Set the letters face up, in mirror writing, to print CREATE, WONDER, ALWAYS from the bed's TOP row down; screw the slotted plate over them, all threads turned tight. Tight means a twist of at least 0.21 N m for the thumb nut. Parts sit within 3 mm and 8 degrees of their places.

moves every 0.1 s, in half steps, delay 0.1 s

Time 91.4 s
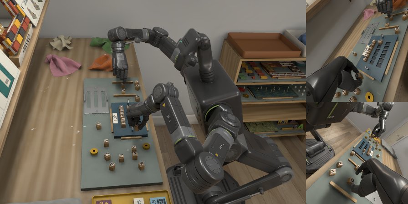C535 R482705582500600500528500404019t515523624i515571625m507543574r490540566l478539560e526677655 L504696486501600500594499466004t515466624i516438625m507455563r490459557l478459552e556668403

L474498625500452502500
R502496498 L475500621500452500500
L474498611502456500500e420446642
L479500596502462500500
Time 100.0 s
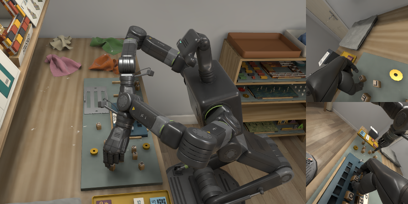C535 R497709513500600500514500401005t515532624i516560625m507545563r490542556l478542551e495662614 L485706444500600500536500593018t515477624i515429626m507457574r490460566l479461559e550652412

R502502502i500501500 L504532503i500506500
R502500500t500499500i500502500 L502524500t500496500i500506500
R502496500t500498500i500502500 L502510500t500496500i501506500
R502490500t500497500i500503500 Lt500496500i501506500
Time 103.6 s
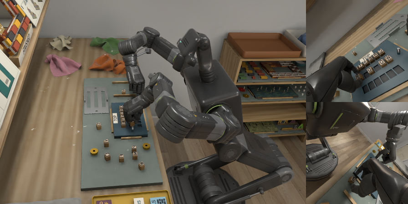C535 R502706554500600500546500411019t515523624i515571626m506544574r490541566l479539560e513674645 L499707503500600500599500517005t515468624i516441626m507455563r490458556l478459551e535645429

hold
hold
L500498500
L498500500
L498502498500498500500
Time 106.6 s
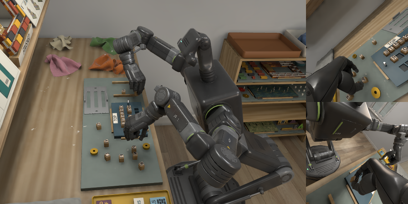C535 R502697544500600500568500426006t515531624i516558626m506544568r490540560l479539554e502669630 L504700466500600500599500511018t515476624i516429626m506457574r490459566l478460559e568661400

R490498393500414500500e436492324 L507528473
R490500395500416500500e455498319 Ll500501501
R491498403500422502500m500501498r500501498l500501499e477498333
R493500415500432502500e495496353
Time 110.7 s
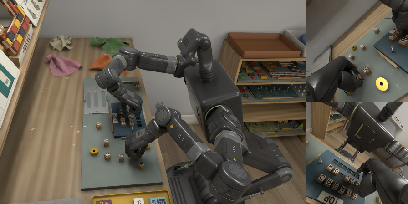C535 R498702509500600500599500513020t515522624i515569626m506546566r490540559l478541552e489670575 L505712459500600500600500510006t515470625i516441626m506457574r490459565l479461559e575669396

R507486597500528500500m500500503r500500502e501498612 L501450506t502486496i502513496m500500497r500500497l501500497e499478506
R507496619500534500500i500499500m500500502r500500502l500499504e510508640 L498440522m500500497r500500497e481464513
R507498631500538500500m500500502r500500502l500500502e524512652 L495442542m500500497l500500498
R509498636500540498500r500500502e540512653 L489448571498498500500m500500497r500500497l500500498
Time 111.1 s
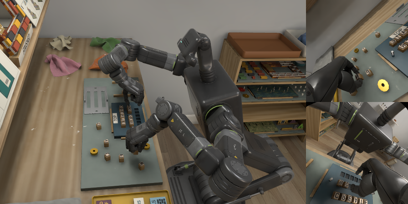C535 R499698526499600500600501495020t515523624i515571626m507544572r490540563l479539558e489668596 L505704461500600501600500510005t515469624i516441626m506456570r490460562l479461556e574665398

R508500638500542498500r500500502e555516650 L489460598498496500500
R509498636500540500500r500500502e568520642 L484476623498496500500m500500497r500499497l500499498
R509500636500540500500e582522634 L484490637500496500500
R509510623500536500500e587524617 L483496641500494500500m500500497r500499498l500499498
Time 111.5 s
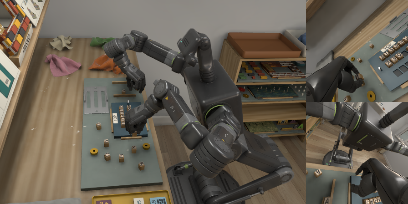C535 R500698554500600500595500468019t515523624i515570626m507543573r490540565l478539559e499671627 L502696478500600499599500512005t515469624i516441626m506456567r490460559l479460553e557651408

R507522609500532498500e585526596 L484498639502494502500
R506534582500524498500 L483498629502496502500m500499497r500499499l500499499
R504540556502518500500 L486502613502496500500
R504526525502508500500 L489510583e456482588
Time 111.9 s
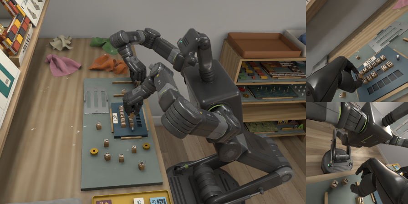C535 R501702576500600499585499447019t515523624i515570626m507543573r490540566l478539559e516676648 L498696506500600499599500515005t515469624i516441626m506456564r490459557l478459551e537639432

L495522554r499499499e469496562
R503498496 L500534524e478508535
L501542506
L502538498
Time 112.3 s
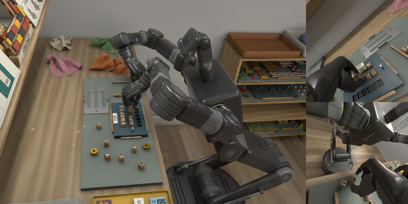C535 R501706580500600500583500444019t515523624i515570626m507543574r490540566l478539559e519678651 L496700520500600500599500517005t515469624i516441626m506455563r490458556l478459551e529638446

L502528498500500500500
hold
hold
L502498498
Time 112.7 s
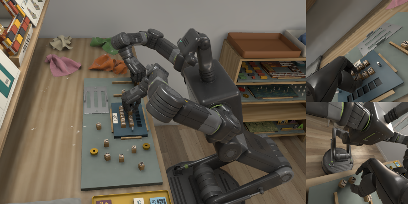C535 R501706579500600500583500444019t515523624i515570626m507543574r490540566l478539559e519678651 L496707520500600500599500517005t515469624i516441626m506455563r490457556l478459551e527640446

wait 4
R503498494 L503498496
L503498494
hold
hold
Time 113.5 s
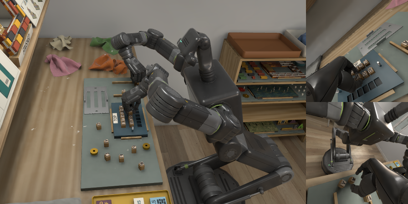C535 R501706579500600500583500444019t515523624i515570626m507543574r490540566l478539559e519678650 L496707519500600500599500517005t515469624i516441626m506455563r490457556l478459551e527640446

hold
L500498500500498502500
L500500500
L500502500
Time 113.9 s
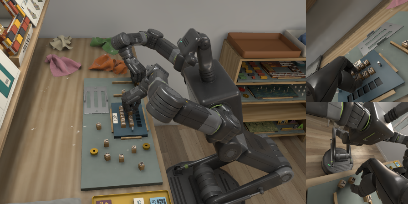C535 R501706579500600500583500444019t515523624i515570626m507543574r490540566l478539559e519678650 L496707519500600500598500518005t515469624i516441626m506455563r490457556l478459551e527640446

L502506498
L502508498
L502508498
hold
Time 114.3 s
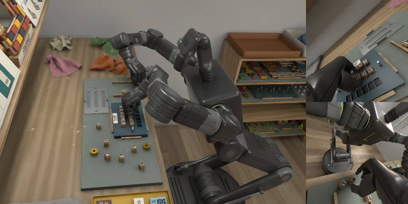C535 R501706579500600500583500444019t515523624i515570626m507543574r490540566l478539559e519678650 L496708519500600500598500518005t515469624i516441626m506455563r490457556l478459551e526641447

L502500498
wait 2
R503514496500502500500t500505500i500493500 L502500498t501493498i501507498
R503530496 Lt500499500i500501500
R503530496500502500500t500505500i500492499 Lt500501500i500499500
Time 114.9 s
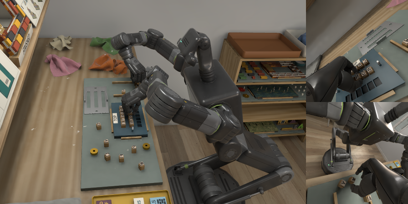C535 R501707579500600500583500444018t515523624i515569626m507543574r490540566l478539559e519678651 L496709519500600500598500518006t515469624i516441626m506455563r490457556l478459551e526641447

R502516498t500505500i501492499 Lt500502500i500498500
R502506498t500504500i501493500 L502494498t500502500
Rt500504500 L502486498t500503500i499497500
Rt500502499i500498499 L502470498t500508500i499490499m500501504r500500503l500501502
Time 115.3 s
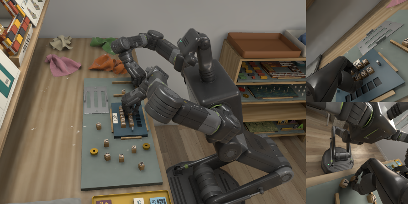C535 R502711579500600500582500443008t515529625i516560626m507544574r490540566l478539559e520680651 L496709519500600500598500518009t515471624i516438626m506455563r490457556l478459551e526641447

Rt501507498i501494497m500500499r500500499l501500499 L501456496t500506500i499491499r500501504l501502505
Rt501512496i502489495m500500497r500500497l501500497 L497448483502496500500t500503500m500501508r500502507
R502492498t501513497i502488496 L492452466500492498500i500498500l500501503e528482470
R502472498m500500497r500500497 L484468438500488500500r500499503l500500502
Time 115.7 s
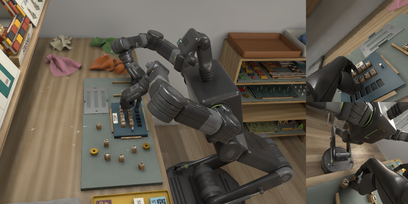C535 R501712579500600500582500443006t515530624i516559625m507544573r490540565l479540558e520680651 L495702518500600500598500518019t515477624i515429625m506456567r490459560l479461555e528639445

R503450496m500500497r500500497l500500498 L480486417500484500500m500500502r500500502l500500502
R503440482500506500500i502488496m500500497l500500498 L476498396500480500500i500501500m500500502r500500502
R502442464500512500500m500500497r500500497l500500498 L471498385500478500500m500500502r500501503l501500502
R505450438500522500500m500500497r500500497l500501498e472470475 L469500379500476500500m500500502r500500502e543526426
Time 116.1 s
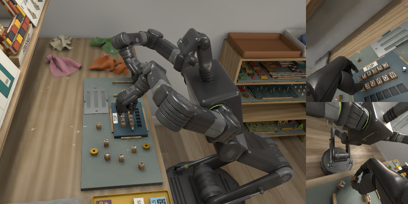C535 R502704578500600500581500442005t515531624i516559625m507544569r490540561l479540555e518678650 L491698503500600500596500529019t515477624i515429625m506457572r490459564l478461558e535640433

R507460416500530500500e467468466 L469498377500476500500r500500501e546528433
R508476396500536500500t501512496m500500497r500501498l500501498e463470459 L469498379500476502500l500500501e547526441
R508490386500540500500 L470500383498476502500m500499501
R509496380500544502500 L470510391498478500500
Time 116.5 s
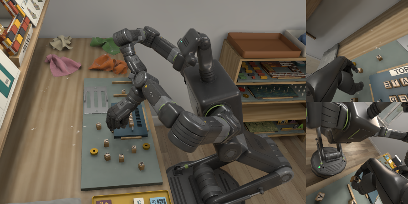C535 R503696562500600500569500428006t515531624i516559625m507544566r490540558l478541553e512672643 L485698478500600500590500544018t515477624i515429625m506457573r490459566l479461559e545645419

R509498380500544502500m500501498r500501499l500501498e457470442 L476522404500480500500
R509500380500544502500e460464438 L483536426500486500500
R507500379498544500500e462460428 L489540449500490502500
R507500390498540500500r499501499e468460429 L494526477
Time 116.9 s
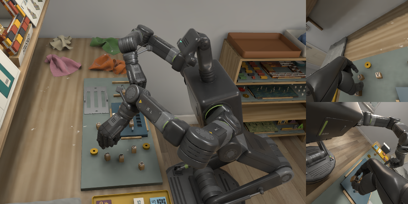C535 R504696538500600501545501410006t515531624i516559625m507545563r490541557l478542551e503665631 L480702459501600501583499556019t515477624i515429625m507456574r490459566l478461560e551652411

R505500401498536502500e475458433
R505510428498528502500e483470448 L502498502
R503522450498520502500
R502536476
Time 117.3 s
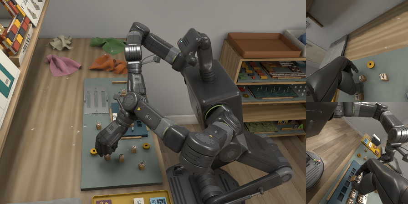C535 R505697518501600501521501402006t515531624i516559625m507545563r490542556l478542551e498657618 L479706455500600500582500558019t515477624i515429625m507456574r490459566l478461560e552654409

R501542494
R502538502
R502528502
R502514502
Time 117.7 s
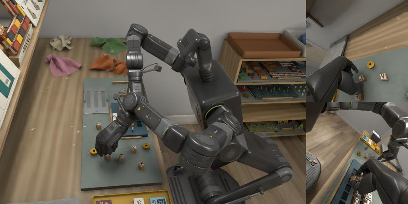C535 R506704515500600500517500402006t515531624i516559625m507545563r490542556l478542551e496659615 L479706455500600500582500558019t515477624i515429625m507456574r490459566l478461560e552654409

hold
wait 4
R502498502 L502498502
R501498504 L501498504
hold
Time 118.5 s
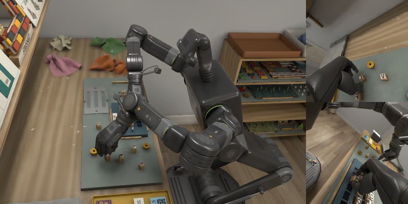C535 R505707515500600500517500402006t515531624i516559625m507545563r490542556l478542551e496660616 L479706455500600500582500558019t515477624i515429625m507456574r490459566l478461560e552654409

L502496502
hold
hold
R500498498500506500500
R500500498500510500500t502511497r500501499
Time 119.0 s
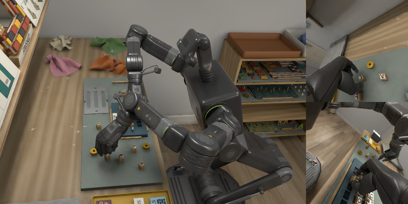C535 R505707515500600500517500402006t515531624i516559625m507545563r490542556l478542551e496661616 L479706456500600500582500558019t515477624i515429625m507456574r490459566l478461560e551654410

R500502498
R502506500
R502508500
R502508502e500500500
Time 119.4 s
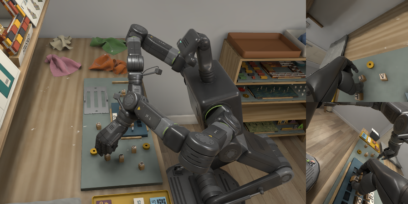C535 R505707514500600500513500401006t516531624i516559625m507545563r490543556l478542551e496660616 L479706456500600500582500558019t515477624i515429625m507456574r490459566l478461560e551654410

R502504502
hold
hold
hold
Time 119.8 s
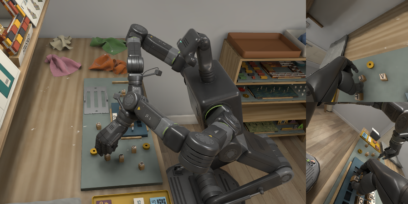C535 R505709515500600500513500401006t516531624i516559625m507545563r490543556l478542550e497660616 L479706456500600500582500558019t515477624i515429625m507456574r490459566l478461560e551654410

R502502500t501506499i501494498 L502516502t500495500i500505500
Rt499500500i500499500 L504530503
Rt500499500i500501500 L504530501t500495500i500505500
Rt500499500i500502500 L502516500t500496500i500505500
